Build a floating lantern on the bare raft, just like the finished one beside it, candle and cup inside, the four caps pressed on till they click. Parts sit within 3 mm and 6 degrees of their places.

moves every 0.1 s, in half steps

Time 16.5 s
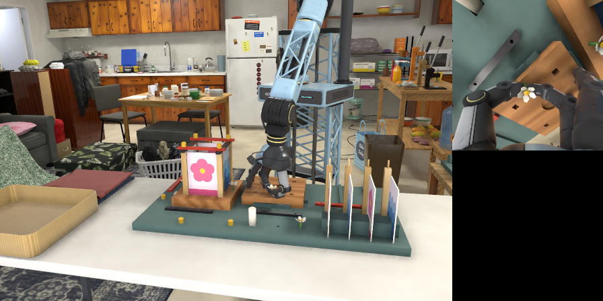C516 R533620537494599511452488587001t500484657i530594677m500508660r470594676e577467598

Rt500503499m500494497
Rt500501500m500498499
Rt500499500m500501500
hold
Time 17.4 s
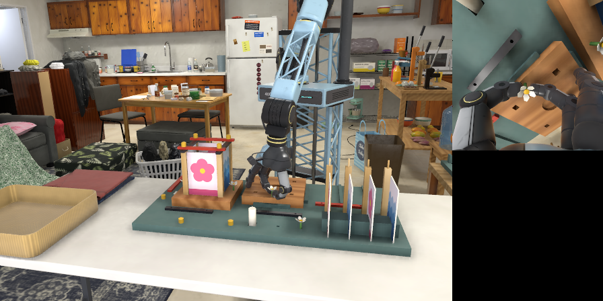C516 R533620537494599511452488587014t500478657i530600674m500515659r470600673e577467598

Rt500488502i500523485m500514501
Rt500489501i500518487m500512501r500515490
Rt500491501i500511492m500509500r500511492
Ri500506495r500510493
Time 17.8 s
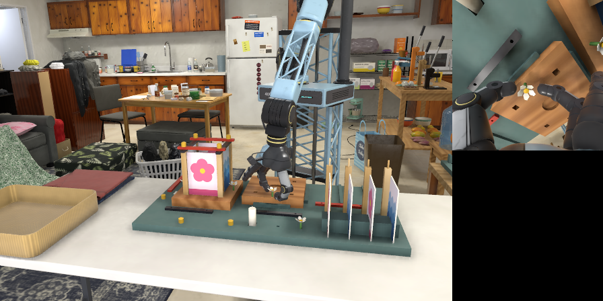C516 R533620537494599511452488587039t500467658i530623659m500529660r470619661e577467598

Rt500496501r500507495
Ri500501499
Rt500498500i500504497r500501499
Rr500501499
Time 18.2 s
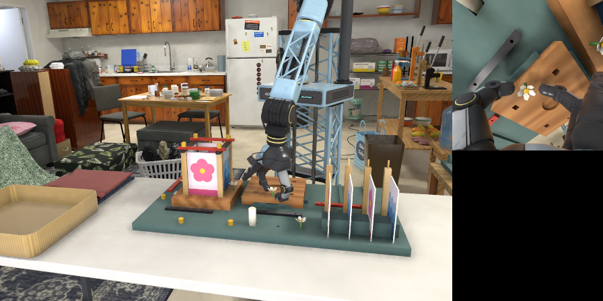C516 R533620537494599511452488587043t500465659i530623659m500531660r470623658e577467598

Rt500499499i500502498
Rt500500499
R500498500m500501500r500502498
R500480497t500502500r500502498
R503462490
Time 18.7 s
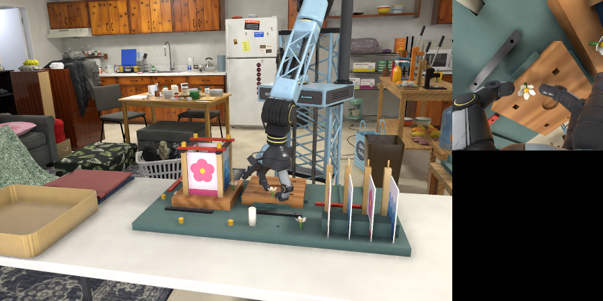C516 R533619537494599511452488587044t500464658i530625657m500531660r470623659e577466598

R510456476500502500500r500503497
R517462458
R523474444503504500500
R526484434503506500500
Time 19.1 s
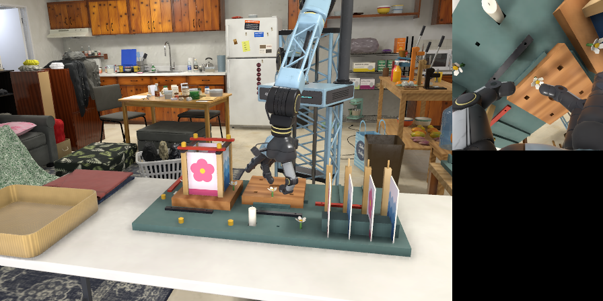C516 R536611528494599511454487588043t500466658i530625657m500532660r470623659e580466598

R527496429500506500500
R528508426500504500500
R529514425500504500500
R529518425500506500500
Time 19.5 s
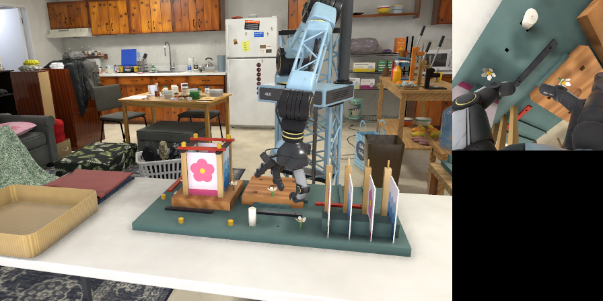C516 R542611512494599513458486590043t500466658i530625657m500532660r470623659e581479593

R527520431499506498500
R524522438499504498500
R518520450497504500500
R513518463
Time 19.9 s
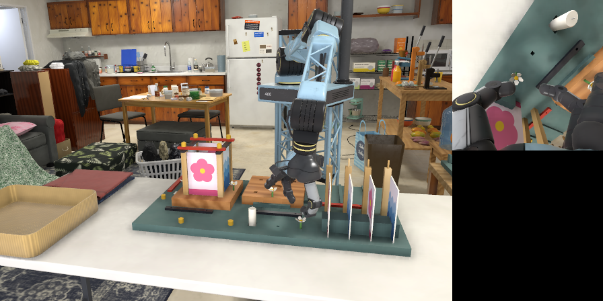C516 R547615500495599514461485591043t500466658i530625657m500532660r470622659e580494588

R506510481
R501504492
R500502497
hold
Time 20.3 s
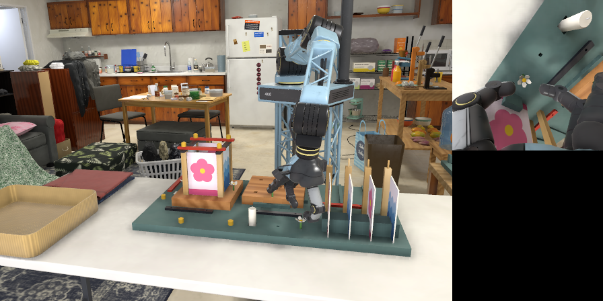C516 R548617496495599513462486591043t500466658i530625657m500532660r470622659e579498587

R500500500500500500500
hold
hold
R500506500
R500516500
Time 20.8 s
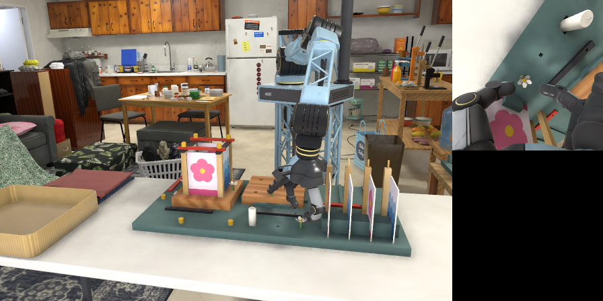C516 R548618495495599513462486591043t500466658i530625657m500532660r470622659e579499587

R500530500
R499538498
R500536500
R500526500
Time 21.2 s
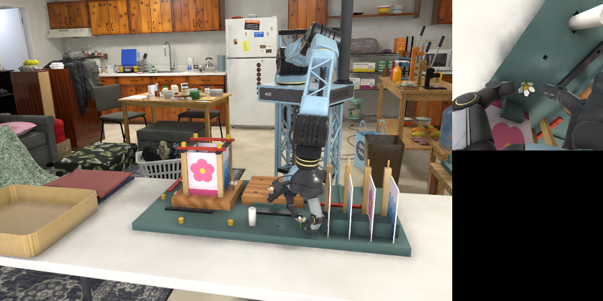C516 R548625495495599513462486591043t500466658i530625657m500532660r470622659e579504586

R500514500
R498508501
hold
hold
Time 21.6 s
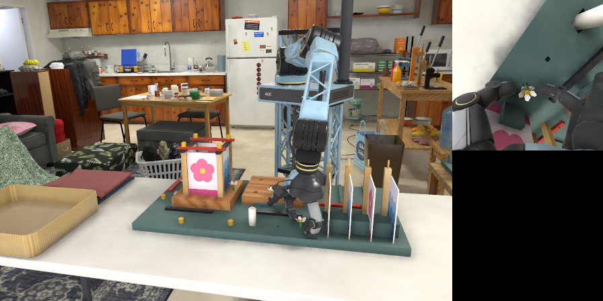C516 R548627495495599513462486591043t500466658i530625657m500532660r470622659e578506586

Rt500503500m500498500r500502498
Rt500506500m500495500
hold
Rt500505500m500495500
Rm500495500
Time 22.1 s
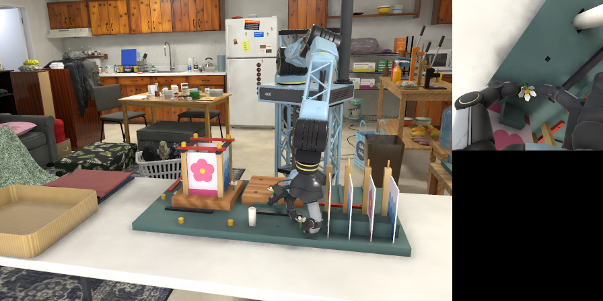C516 R548627495495599513462486591034t500471658i530625657m500527660r470622660e578506586

Rt500503500m500495500
Rt500503500m500495500
Rt500503500m500495500
Rt500504500m500495500
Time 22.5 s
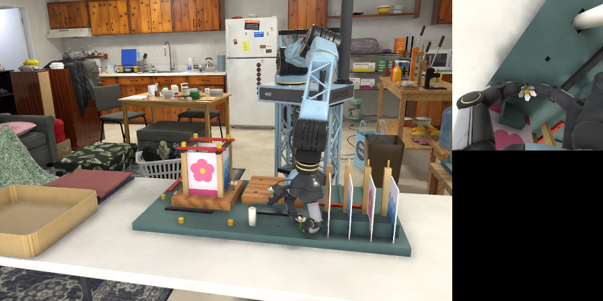C516 R548627495495599513462486591024t500474658i530625657m500521660r470621660e578506586

Rt500504500m500495500
Rt500504499m500495500
Rt500504499m500495500
Rt500504499m500495500
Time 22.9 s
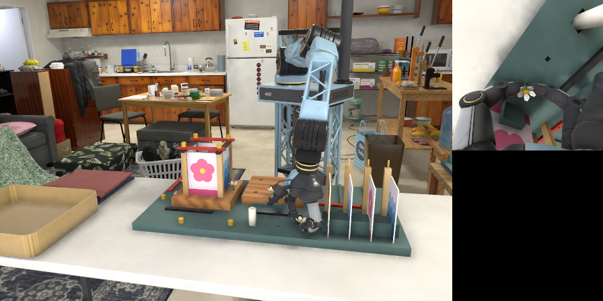C516 R548627495495599513462486591014t500478658i530625657m500515660r470621660e578506586

Rt500504500m500495500
Rt500504500m500495500
Rt500504500m500495500
Rt500505500m500496500
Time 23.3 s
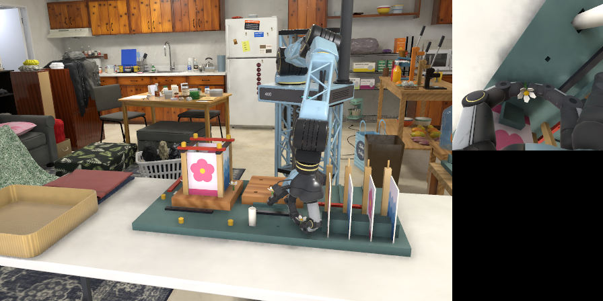C516 R548627495495599513462486591004t500482658i530625657m500510660r470621660e578506586

Rt500500499m500499499
Rt500501498i500497502m500496497r500502498
Rt500503497i500493506m500493495r500498502
Ri500493506m500493496r500494505
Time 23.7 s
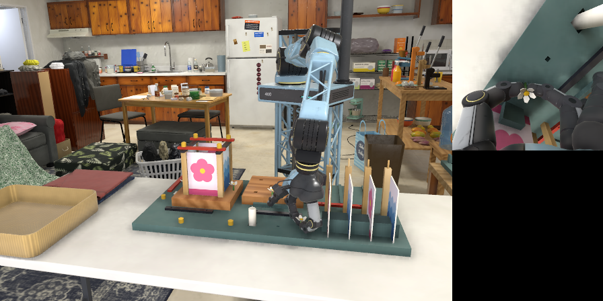C516 R548627495495599513462486591002t500483657i530622659m500508659r470620661e578506586

R500496500t500505498i500492506m500493497r500492506
R500490500i500492506r500491506
R500480500i500492506r500493505
R501472502i500492505r500492505
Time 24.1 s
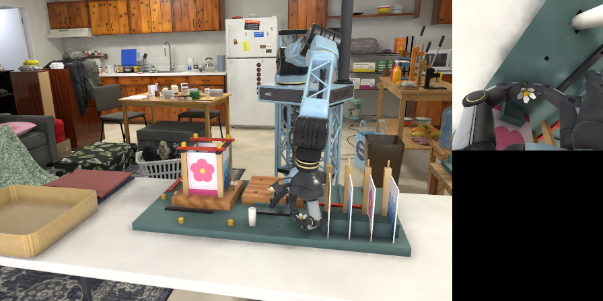C516 R548625495495599513462486591001t500484657i530612667m500508660r470611668e579504586

R501474502i500492505r500492505
R498478501i500492505m500493496
R498484501i500492505r500495503
R498490501i500492504r500496502
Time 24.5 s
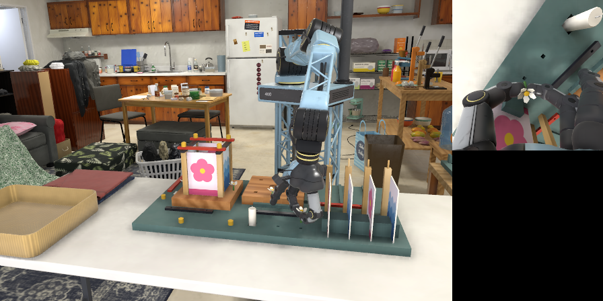C516 R548620495495599513462486591001t500484657i530603673m500508659r470603673e579500587

R500496500
hold
Ri500497501r500497501
hold
R500498503
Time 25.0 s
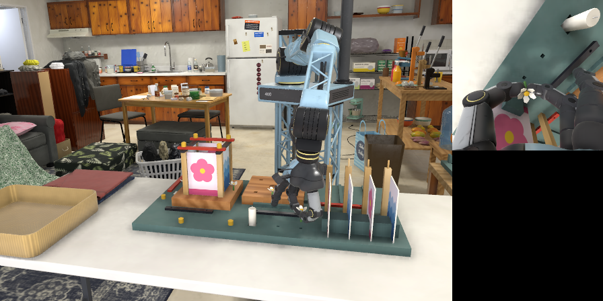C516 R548620495495599513462486591001t500484657i530595676m500508659r470598675e579500587

R499486506r500497501
R499470513
R498462531
R496462552500498500500
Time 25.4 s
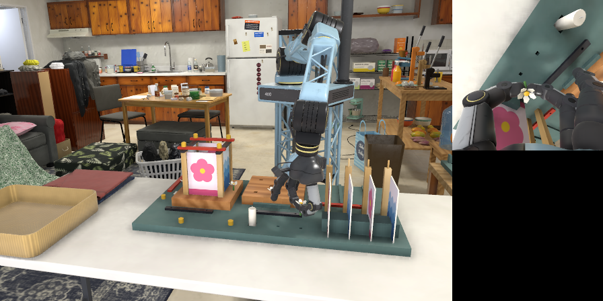C516 R548615499495599513462486591001t500484657i530595676m500508659r470595676e581493588

R493466572
R493468586500498500500
R493472593502498499500
R493476596502498499500
